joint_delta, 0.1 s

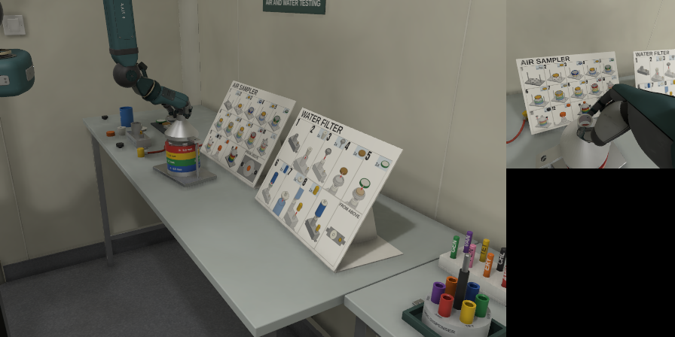R joints -13 52 126 -49 56, 557 149 1058, 29 58 -76, 87 -48 -3, 13, tips 16 28 124, 15 66 125, 7 45 63. Torso joints 902. Base. Camera 230 -1242 1412, 36 86 -36, 92 -38 0

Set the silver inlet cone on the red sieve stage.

R500521489490500487t502517495i502483495m500500500 B500500500
